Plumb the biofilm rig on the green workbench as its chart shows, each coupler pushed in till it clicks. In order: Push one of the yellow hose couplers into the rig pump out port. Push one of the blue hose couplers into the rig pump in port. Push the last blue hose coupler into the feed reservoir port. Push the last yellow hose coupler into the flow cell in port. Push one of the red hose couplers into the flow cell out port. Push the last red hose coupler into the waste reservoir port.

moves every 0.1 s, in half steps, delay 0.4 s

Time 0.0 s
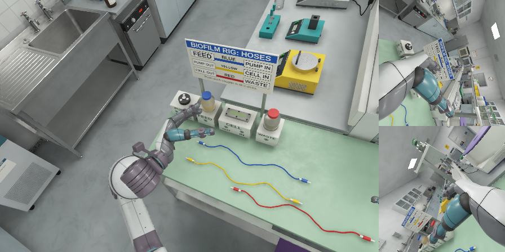C557 R620707307427499568568499573119t521487652i530630654m506630655e627808193 L480652348594499534531465412119t521513652i530370654m506370654e381738331

hold
B500501500
B500504500
B500508500
B499512500
B499516500
B499520500
B499524500
B499527500
B499529500
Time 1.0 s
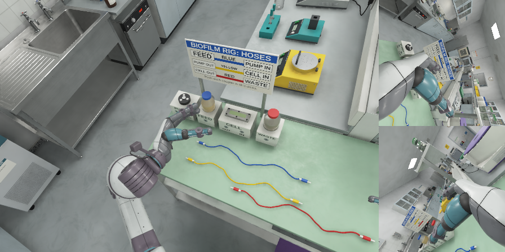C557 R616708308427499568568499573119t521487652i530630654m506630655e622808194 L477652349594499534531465412119t521513652i530370654m506370654e376738332

B499531500
B498534500
B498536500
B498537500
B499538501
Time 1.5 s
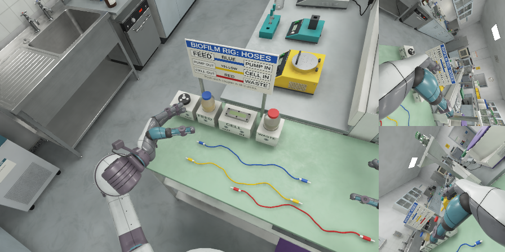C557 R602708311427499568568499573119t521487652i530630654m506630655e608808197 L463652351594499534531465412119t521513652i530370654m506370654e362738335

B499539501
B499539500
B498538500
B498537500
B498536500
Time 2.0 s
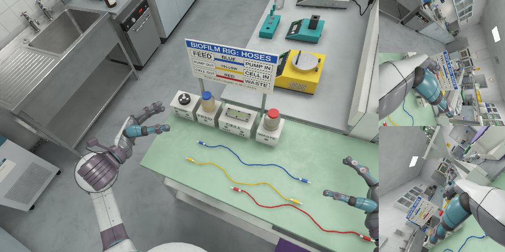C557 R583707315427499568568499573119t521487652i530630654m506630655e588808201 L443652355594499534532465412119t521513652i530370654m506370654e342738339

B499535500
B499532500
B499530500
B499527500
B499524500
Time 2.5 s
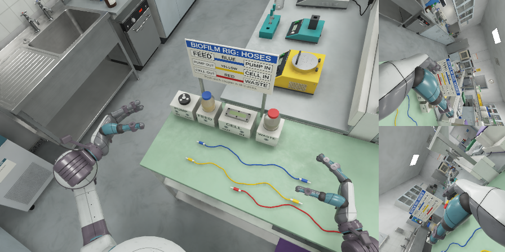C557 R563707319427499568568499573119t521487652i530630654m506630655e568808205 L423652359594499534531465412119t521513652i530370654m506370654e322738343

B499521500
B499517500
B499513500
B499510500
B500506500
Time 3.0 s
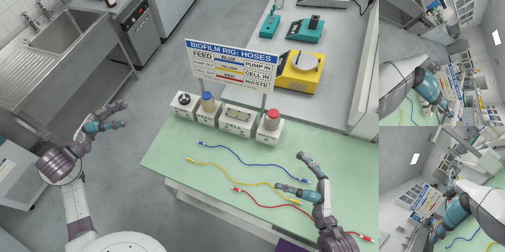C557 R548707322427499568568499573119t521487652i530630654m506630655e554808208 L408652362594499534531465412119t521513652i530370654m506370654e309738345

hold
hold
hold
hold
hold
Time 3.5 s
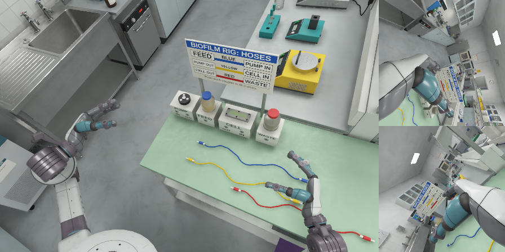C557 R542707323427499568568499573119t521487652i530630654m506630655e550808209 L403652363594499534531465412119t521513652i530370654m506370654e304738346

hold
hold
hold
hold
Ri499500500m500495500
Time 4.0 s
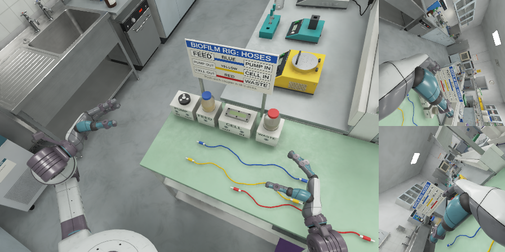C557 R543707323427499568568499573119t521487652i530630654m506630655e550808209 L403652363594499534531465412119t521513652i530370654m506370654e304738346

Ri496500500m500471496
Ri494500499m501438475
Ri493500499m502436452
Rm502457448
Rm502483467
hold
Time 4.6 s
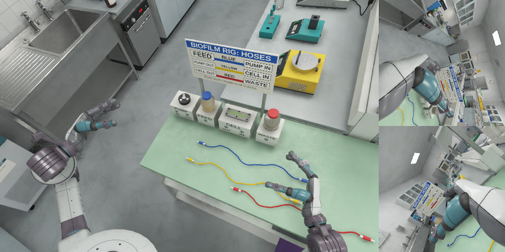C557 R543707323427499568568499573107t521486652i526629653m506599649e550808209 L403652363594499534531465412119t521513652i530370654m506370654e304738346

Rm501498492
hold
hold
hold
hold
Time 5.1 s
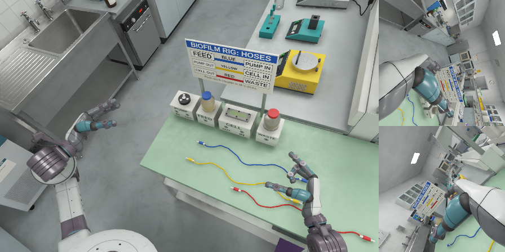C557 R543708323427499568568499573085t521486652i522629653m509555597e550808209 L403652363594499534531465412119t521513652i530370654m506370654e304738346

hold
R497500503
R492500508500498500500
R488498512
R483498516500496500500e505496517
R477498521498494501500e506496524
R472498526498494501500e508494527
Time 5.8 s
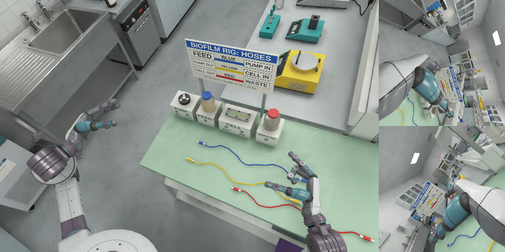C557 R542707324426499567567499574085t521486652i522629653m509554593e550808209 L403652363594499534531465412119t521513652i530370654m506370654e304738346

R467496530497494499500e510492528
R462496532499492498500e510490533
R456494535499492498500e511490535
R453496538497492499500e513488538
R447496539497490497500e514484542
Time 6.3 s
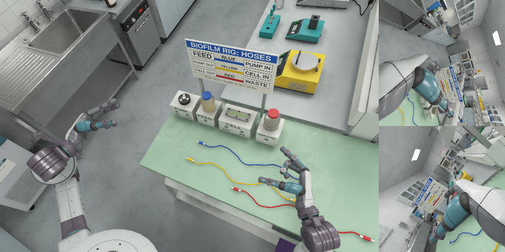C557 R535707330423500564564500577085t521486652i522629653m509554593e552807215 L403652363594499534532465412119t521513652i530370654m506370654e304738346

R442496541497490497500e515482544
R435494542497490497500e516480546
R431494542496490495500e517476547
R428496540495488493500e516474552
R426500539495488493500e516472550
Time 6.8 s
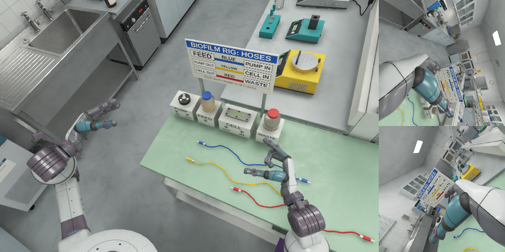C557 R521706340418503557557501582085t521486652i522629653m509554593e556803226 L403652363594499534532465412119t521513652i530370654m506370654e304738346

R423502538495490493500e517470549
R420502536495490493500e517466549
R417504535494490492500e518462551
R418508532493490490500e517458549
R418512527493490488500e517456547
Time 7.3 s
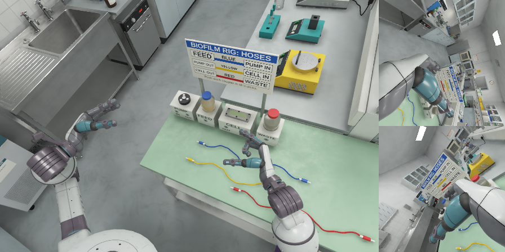C557 R501705350412510547548502588085t521486652i522629653m509554593e560796239 L403652364594499534532465412119t521513652i530370654m506370654e304738346

R419516525494492487500e518452545
R421520524494492487500e517450543
R424524521493492488500e516450541
R429526518492494486500e516446541
R433530517494496485500e516444537
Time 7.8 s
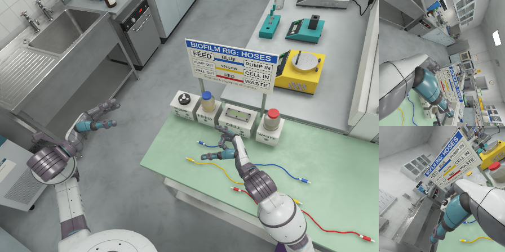C557 R479709358410521538540503592085t521486652i522629653m509554593e565784253 L403652363594499534532465412119t521513652i530370654m506370654e304738346

R438534514493496484500e515442535
R446538511493498484500e516442530
R454542509493498484500e517442523
R460544509493498484500e514442522
R466544508495500483500e513442520
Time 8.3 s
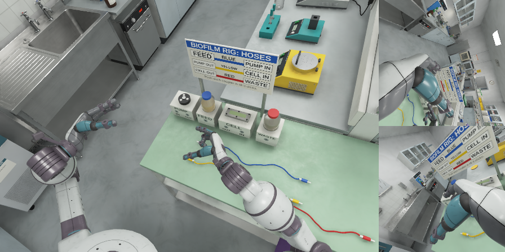C557 R460717362412535531535504594085t521486652i522629653m509554593e568770263 L403652364594499534532465412119t521513652i530370654m506370654e304738346

R472546506495502483500e511442519
R478546505494502485500e511444515
R485546505494502485500e511444510
R493546505495502485500e511446506
R500544504495504485500e510448507
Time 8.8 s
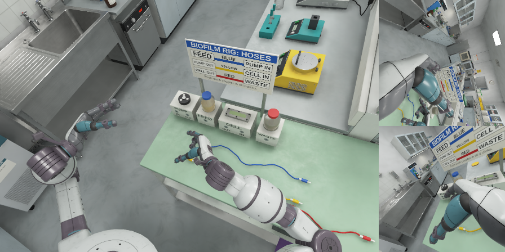C557 R449730365418550529535504594085t521486652i522629653m509554593e572755269 L403652364594499534532465412119t521513652i530370654m506370654e304738346

R503544503495504485500e509452505
R505540502496504486500e506454504
R510538502496506486500e509456500
R514538502495506489500e506458499
R516534502495504489500e505460498
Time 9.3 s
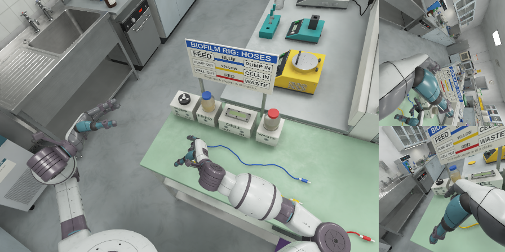C557 R448743366426561528538503592085t521486652i522629653m509554593e574742271 L403652363594499534531465412119t521513652i530370654m506370654e304738346

R518532501497504488500e504464498
R518528501498504490500e507468495
R517528499497504493500e503472497
R518524501497506493500e502474499
R517520499499504492500e503476497
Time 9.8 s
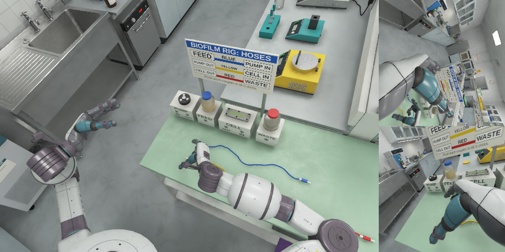C557 R452753367434569530543502590085t521486652i522629653m509554593e576731271 L403652363594499534531465412119t521513652i530370654m506370654e304738346

R515516500499504494500e501480497
R513514499e500484496
R509512500498502496500e503488497
R507508501e498490501
R504506500e498494501
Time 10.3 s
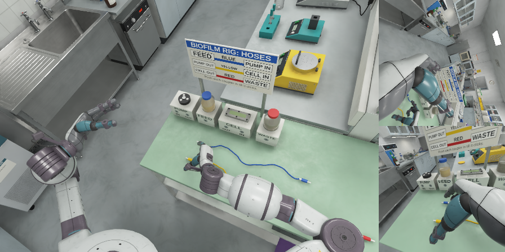C557 R457759367440574531546500589085t521486652i522629653m509554593e577725269 L403652363594499534531465412119t521513652i530370654m506370654e304738347

R504502500499500498500
R502500499
hold
hold
hold
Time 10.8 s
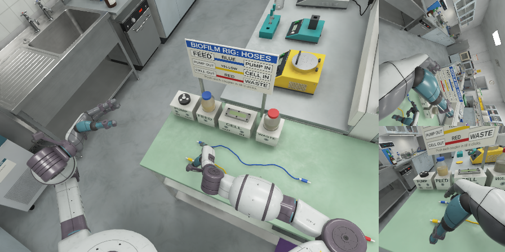C557 R458761367442575531547500588085t521486652i522629653m509554593e578723269 L403652364594499534531465412119t521513652i530370654m506370654e304738346

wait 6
R500512500t500503501i500490502
R500526500t500506501i500487502
R500540500t500509501i500485501
R500546500t500510500i500488500
R499550498500502500500t500510500i500489500
R500552500t500511500i500489497e500524500
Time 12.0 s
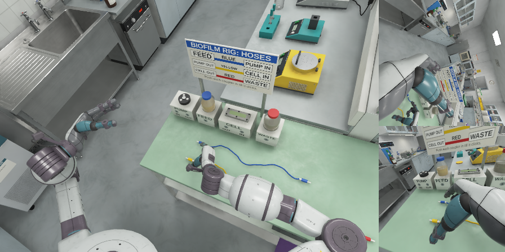C557 R458763367442576531547500588081t521487652i522624654m509554593e578724269 L403652363594499534531465412119t521513652i530370654m506370654e304738346

R500550500t499511500i500489491e498522501
R500544500t500511500i502490486e496520502
R500536500t500510495i502491484
R500528500t502511487i503491489
R499518498t502511483i502491495
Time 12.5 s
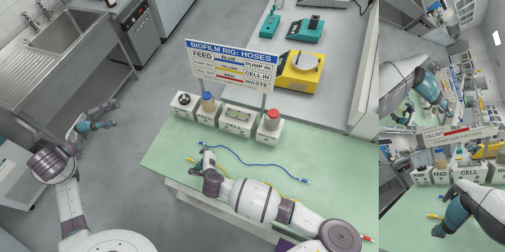C557 R458776367442576531548500588055t522503653i522603653m509554593e577731269 L403652363594499534531465412119t521513652i530370654m506370654e304738346

Rt502509485i501490499
Rt501508491i500495500
Rt500509496i500495500
Rt500509499
Rt500507500
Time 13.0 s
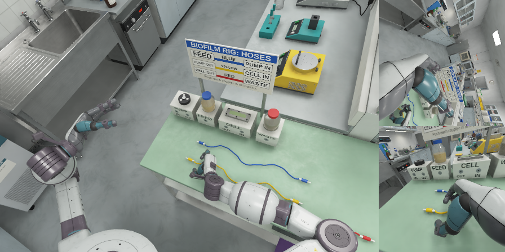C557 R458783367442575531548500588029t524521639i525588635m509554593e577734269 L403652364594499534531465412119t521513652i530370654m506370654e304738346

Rt500502500
Rt500501500
hold
Rt501501499i501497499m500500499
Rt500501500i500501500m499500500
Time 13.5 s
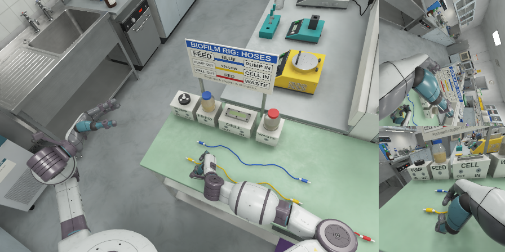C557 R458783367442575531548500588014t524533634i526581635m509554593e577734269 L403652363594499534531465412119t521513652i530370654m506370654e304738346

Rt500501500i500501500
Rt500501500m500500501
hold
R499500503
R488502512500498500500
R476504524499496498500
R464508531499496498500
R461510535501496497500
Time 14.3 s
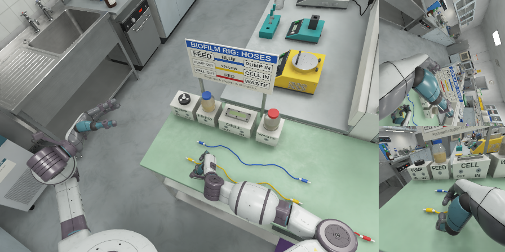C557 R458783367442575531548500588012t524535633i526582635m509554593e577734269 L403652363594499534531465412119t521513652i530370654m506370654e304738346

R466518528501496497500
R478524520e482506530
R491528509e492510512
R498526501500500500500
R499520498
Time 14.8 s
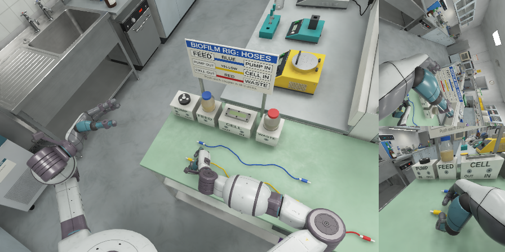C557 R450786374443577529545499590012t524535633i526582635m509554593e571737280 L403652364594499534532465412119t521513652i530370654m506370654e304738346

R500512500
R500506500
hold
Rt499501501i500498500
Rt499504501i500495500
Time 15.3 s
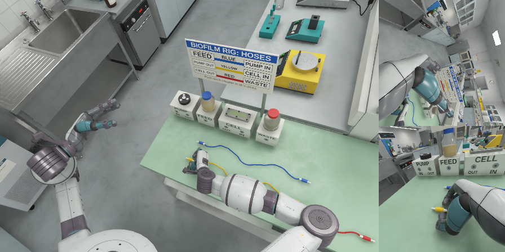C557 R448791375443577529544500590012t525535633i526582635m509554593e569739282 L403652363594499534531465412119t521513652i530370654m506370654e304738346

hold
Ri501495500
Rt499502500i501495500
Ri501495500
Rt499502500i500495500
R501504502t499503500i500495500
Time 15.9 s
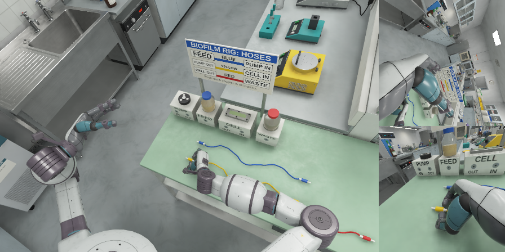C557 R448791375443577529544500590007t525538633i526577635m509554593e569739282 L403652363594499534531465412119t521513652i530370654m506370654e304738346

Rt499504500i501495500
Rt499503499i501497499m500500499
Rt500509496i502492495m500500496
Rt500515492i502487491
Rt501515492i503486491m500500496
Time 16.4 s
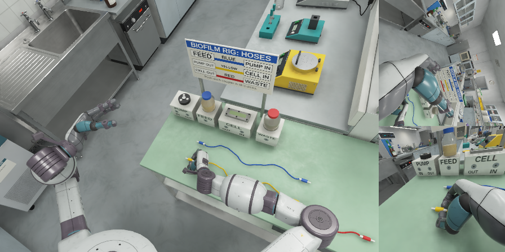C557 R448791375443577529544500590002t525540633i527571636m509554593e569739282 L403652363594499534531465412119t521513652i530370654m506370654e304738346

Rt501517493i503485492m500500496
Rm500500496
Rm500500496
Rm500500496
hold
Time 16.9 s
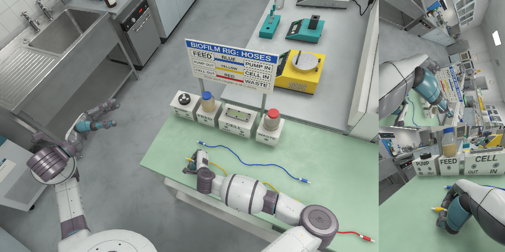C557 R448791375443577529544500590000t525541633i533569635m509555589e569739282 L403652363594499534531465412119t521513652i530370654m506370654e304738346

Rt503516492m500500496
R503502501
R501492506499506503500
R498474514498512505500m500501498
R494452527499518507500t503514493i501486492
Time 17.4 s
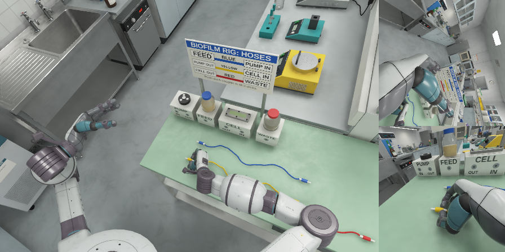C557 R448791376443577529544499590000t524542633i529570636m509555583e569739282 L403652363594499534531465412119t521513652i530370654m506370654e304738346

R491442539497522508500t503512494i501488493m500501498e477478541
R488450547495526509500t503514493i502487492e468480551
R490462546496530511500t503515492i503486491
R491476535496534511500t503516492i503485490
R493488525496536511500t503517492i503483490
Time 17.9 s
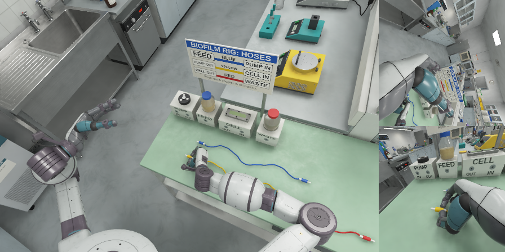C557 R448784380442575534553503585000t525542633i527570636m509556579e566737287 L403652363594499534531465412119t521513652i530370654m506370654e304738346

R493492523497534512500
R492494526497534512500
R491496528496536511500
R490496533494536511500e451504548
R489496535495536513500
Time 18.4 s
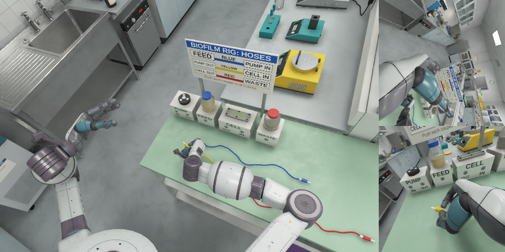C557 R446776390446570547574513566000t525542633i527569636m509556578e557738299 L403652363594499534532465412119t521513652i530370654m506370654e304738346

R488496538496536511500
R488498538496534511500
R488498538497534512500
R490498537495534513500e448488541
R489498535494536511500e449466542
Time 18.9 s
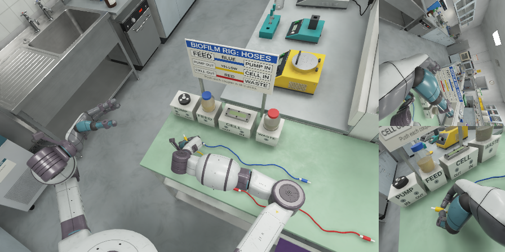C557 R444775399455567559589526538000t525542633i527569636m509556578e544741310 L403652364594499534532465412119t521513652i530370654m506370654e304738347

R490496533496536511500e450460540
R489500529496534511500e452466534
R492500526494534511500e453466532
R492502526495534513500e452468530
R490504533497534512500
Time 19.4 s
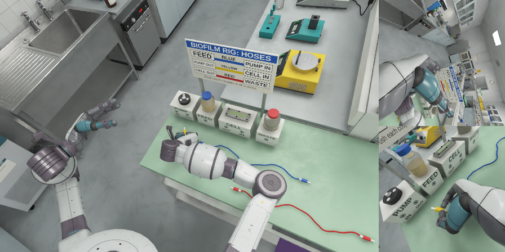C557 R441774409468565569592538507000t525542633i527569636m509556578e530737321 L403652364594499534532465412119t521513652i530370654m506370654e304738346

R488508542496530511500
R486520552495526509500t503515493i503485491e441502526
R488528558497522508500t503517492i503484490e443484525
R490526546498518505500e453488518
R493520529500512504500i500483489e468500512
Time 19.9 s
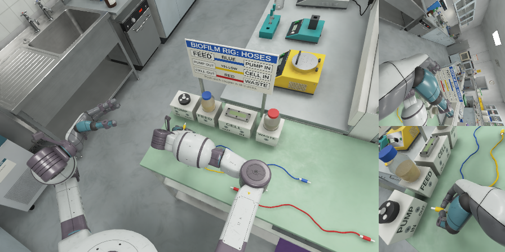C557 R439775418484565574585548477000t525542633i527569636m509556578e517733328 L403652363594499534532465412119t521513652i530370654m506370654e304738346

R497514512499506503500i500483489
Rt504516492i500484490
Rt503512495i500488493
Rt503508496i502492495
hold
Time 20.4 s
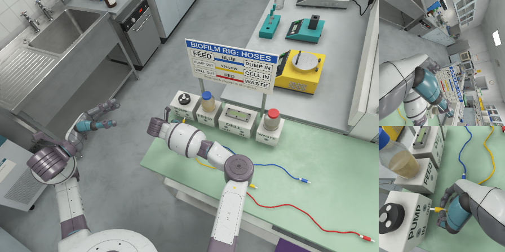C557 R437781430492567574577551462000t525542634i530569636m509556578e506732333 L403652364594499534532465412119t521513652i530370654m506370654e304738346

R500500500
hold
hold
hold
hold
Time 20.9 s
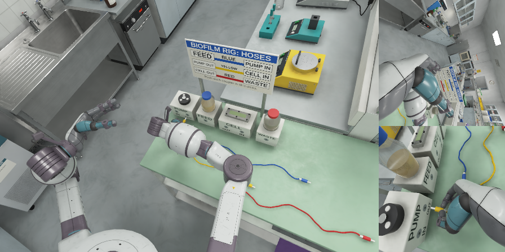C557 R437781430492567574577551461000t526542633i528569636m509556578e506732333 L403652363594499534531465412119t521513652i530370654m506370654e304738346

hold
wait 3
R501500502
R502500505
R501500508
R501500508
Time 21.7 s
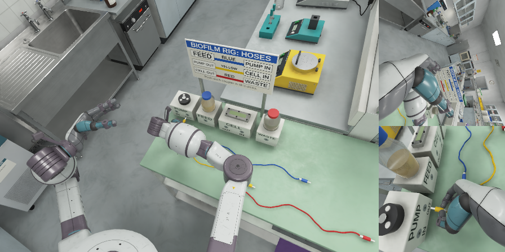C557 R437781430492567574577551461000t526542633i528569636m509556578e506732333 L403652363594499534531465412119t521513652i530370654m506370654e304738346

R504500509
R504500509
R504500509
R503500507
R504500509
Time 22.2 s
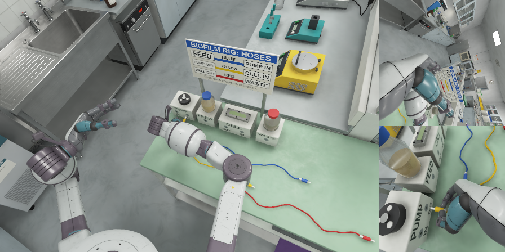C557 R437781432492567574577551461000t526542633i528569636m509556578e505731333 L403652363594499534531465412119t521513652i530370654m506370654e304738346

R504500509
R504498509496498502500
R506496508493494505500
R507496506492494506500
R508496508491494504500
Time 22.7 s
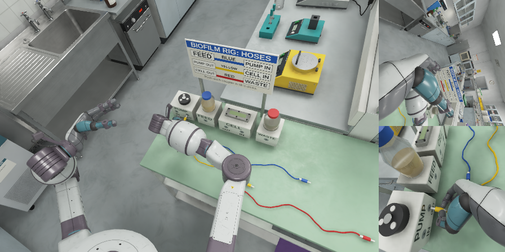C557 R438781434492567574577551461000t526542633i528569636m509556578e505731333 L403652363594499534531465412119t521513652i530370654m506370654e304738346

R506496508493496503500
R504498509496498502500t502509497i501490495
R504500509t502510496i501488493
R504500509t503512495i502487492m500500501
R503502507t503514494i503486492
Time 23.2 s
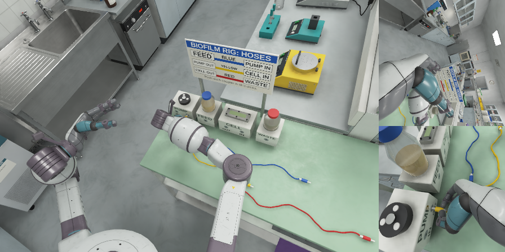C557 R440781436486572568576552461000t526542633i528570636m509556578e505730333 L403652363594499534531465412119t521513652i530370654m506370654e304738346

R502502505t503515493i503485491
Rt504517492i504483490
R500500500t503517492i502482489
Ri501482488
R500502500i504483489
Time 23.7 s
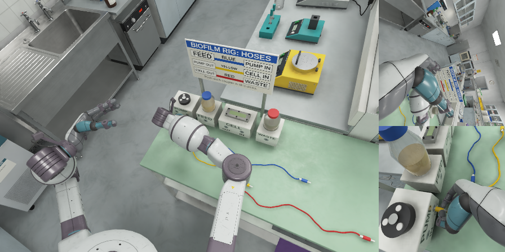C557 R440781437486572568577551461000t526542633i529570636m509556579e505730333 L403652363594499534531465412119t521513652i530370654m506370654e304738346

hold
hold
hold
R502500504
R504502509
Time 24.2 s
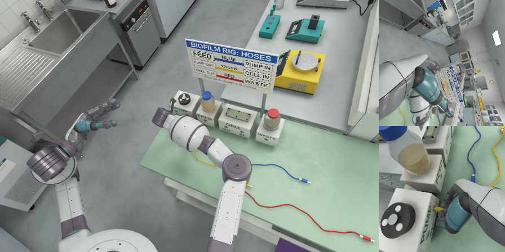C557 R440781437486572568577551461000t525542634i527569636m509556579e505730333 L403652363594499534531465412119t521513652i530370654m506370654e304738346

R505502511
R508502514
R509502516
R510502517
R508502514
R509502516
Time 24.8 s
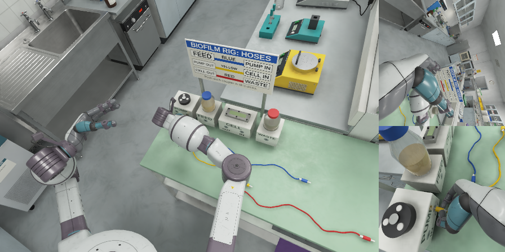C557 R440781437486572568577551461000t525542634i527570636m509556579e505730333 L403651363594499534531465412119t521513652i530370654m506370654e304738346

R510502517
R511502519t502517492i504483490
hold
hold
R505504511
